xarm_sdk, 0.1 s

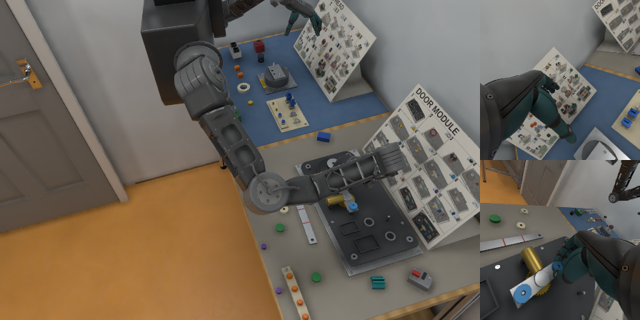R 428 -348 87, -1 0 -100, -64 77 0, 15, tips 14 32 123, 24 63 125, 6 62 124, -10 40 63. L 418 252 254, 0 -1 -100, -98 20 -1, 96, tips 15 12 123, 21 -106 124, 4 -106 125, -13 -107 122. Base. Camera 110 -1035 1097, 1 64 -77, 99 -10 -8
right.set_servo_cartesian([428.1, -347.7, 87.2, 179.8, -0.6, -140.4])
right.set_gripper_position(136)
right.move_thumb(14.1, 32.2, 123.5)
right.move_index(24.1, 62.8, 125.2)
right.move_middle(6.4, 62.3, 124.4)
right.move_ring(-10.0, 40.3, 62.8)
left.set_servo_cartesian([417.5, 252.0, 254.2, -179.7, -0.3, -101.4])
left.set_gripper_position(850)
left.move_thumb(15.0, 12.1, 123.1)
left.move_index(21.0, -105.7, 124.2)
left.move_middle(4.0, -106.3, 125.3)
left.move_ring(-12.5, -106.8, 121.6)
base.move(0.0, 0.0, 0.0)

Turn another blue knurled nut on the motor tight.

right.set_servo_cartesian([426.9, -348.2, 87.1, 179.8, -0.6, -170.4])
right.set_gripper_position(6)
right.move_thumb(17.0, 45.4, 119.6)
right.move_index(22.4, 54.6, 122.9)
right.move_middle(6.2, 55.4, 122.0)
right.move_ring(-10.0, 40.3, 60.5)
left.set_servo_cartesian([417.3, 251.7, 254.1, -179.7, -0.3, -101.4])
